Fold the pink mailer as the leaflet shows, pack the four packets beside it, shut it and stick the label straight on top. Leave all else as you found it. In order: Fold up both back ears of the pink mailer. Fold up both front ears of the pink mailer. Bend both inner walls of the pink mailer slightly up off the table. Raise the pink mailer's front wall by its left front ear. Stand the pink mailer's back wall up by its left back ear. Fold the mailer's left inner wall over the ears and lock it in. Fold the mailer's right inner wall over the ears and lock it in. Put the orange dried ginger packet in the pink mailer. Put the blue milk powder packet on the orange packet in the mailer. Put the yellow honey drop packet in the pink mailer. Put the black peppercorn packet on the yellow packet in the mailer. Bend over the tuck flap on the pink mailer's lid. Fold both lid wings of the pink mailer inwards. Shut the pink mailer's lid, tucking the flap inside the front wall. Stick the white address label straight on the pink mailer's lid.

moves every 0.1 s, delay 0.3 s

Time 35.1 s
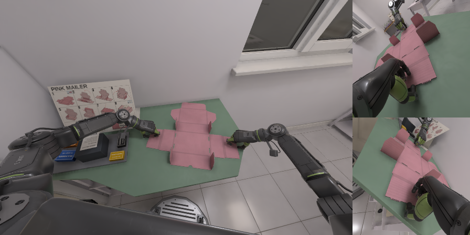C548 R582653332488599503406487531018t516523608i517568608m507544574r490540566l478539560e613599252 L463654346513599501401513497018t517477609i517432608m506457575r490460566l478461559e391583292 E509549

R485483501501500503500t502508496 L515482496500500497500e500494504
R482485501501500503500t502509496 L518484496500500497500t502491496
R479488502500500503500t502509497e500499503 L520487496500500497500t502491497
R480490502500500503500t502509498 L519490496499500497500
R490492500500500503500 L510492497499500497500t501493500
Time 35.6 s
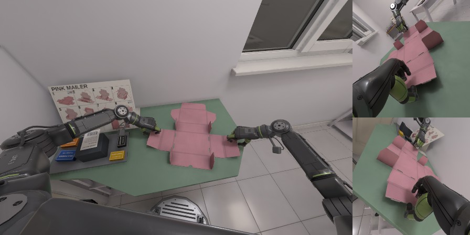C548 R578644333484599505406484531018t516523606i517568608m507544574r490540566l478539560e615598252 L466645347517599502401517497018t517477606i517432608m506457575r490460566l478461559e390579293 E509549

R500491499 L499490498
R505480498t501500502 L494480499t500500502
R505470498t499496502 L493471499t500504502
R503479497t499494502 L496478498t499506502
R501492499
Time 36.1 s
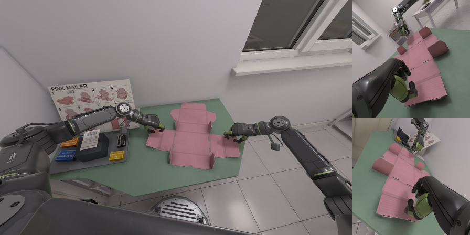C548 R574638333481598505407480531008t518532604i517568608m507544574r490540566l478539560e616595252 L471639345520598501402520497009t518468604i517432608m506457575r490460566l478461559e389577292 E509549

hold
hold
hold
R500499498
hold
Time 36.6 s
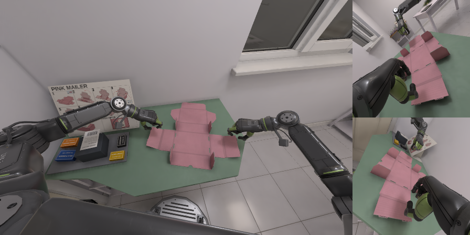C548 R575631333481598505407480531014t517527606i517568608m507544574r490540566l478539560e617594252 L469632346521598501402521497014t517474606i517432608m506457575r490460566l478461559e388575292 E509549

R500499498
hold
hold
hold
Lt500502504i499496506m500500504r500500501
